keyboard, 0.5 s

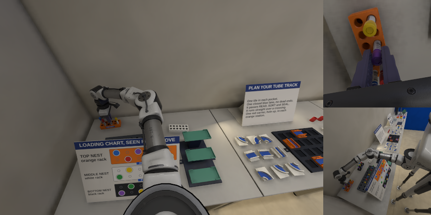R -359 588 522, -2 100 -1, 17 -1 -99, 15. Base. Camera 1466, 0 67 74, 100 0 0

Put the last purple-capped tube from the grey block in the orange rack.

> z13
